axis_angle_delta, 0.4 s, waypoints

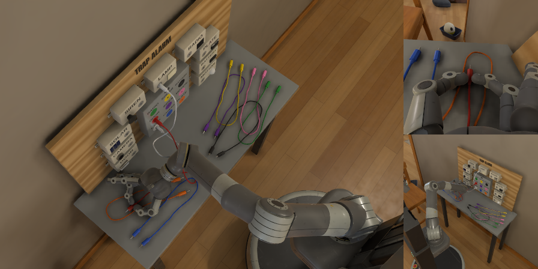R 622 483 13, 14 83 -54, 99 -7 14, 6, tips 0 -17 158, 30 118 162, 0 12 160, -30 121 160. Base. Camera 237 573 1490, 26 -29 -92, -70 -71 3

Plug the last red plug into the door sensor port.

position: 0.0 0.0 -0.2; rotation: 0.20 0.97 0.10 0.2; gripper: 0.0; thumb: 0.0 1.3 -0.7; index: 0.0 -1.3 0.9; middle: 0.0 -2.0 -1.2; ring: 0.0 -1.0 0.8
base: 0.0 0.0 0.0
